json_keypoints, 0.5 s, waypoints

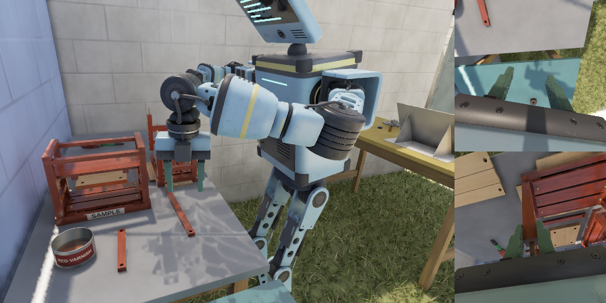R 351 -467 1051, 35 -1 -94, 3 100 -1, 22. L 531 343 1105, 0 1 -100, -95 31 0, 56. Base. Camera 657 859 1402, -37 -85 -37, -92 39 4
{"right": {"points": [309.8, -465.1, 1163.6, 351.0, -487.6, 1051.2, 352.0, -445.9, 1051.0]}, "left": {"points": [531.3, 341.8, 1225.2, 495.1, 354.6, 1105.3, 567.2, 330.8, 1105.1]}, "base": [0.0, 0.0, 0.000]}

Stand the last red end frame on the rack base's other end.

{"right": {"points": [309.4, -463.2, 1153.3, 351.4, -474.8, 1041.0, 351.9, -454.8, 1040.9]}, "left": {"points": [531.0, 341.7, 1225.0, 494.7, 354.5, 1105.1, 566.9, 330.6, 1104.8]}, "base": [-0.1, -0.1, 0.000]}
